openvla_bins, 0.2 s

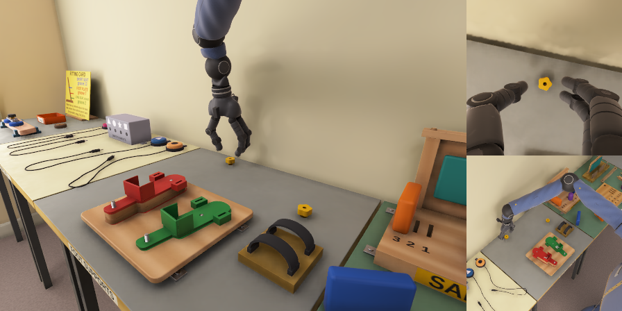R -13 -29 882, 12 88 46, 84 16 -51, 62, tips 0 -43 176, 15 42 178, -15 42 178. Camera 1112, 0 -94 -34

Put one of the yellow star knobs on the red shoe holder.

128 132 130 128 128 128 76 128 136 128 128 120 128 128 120 128
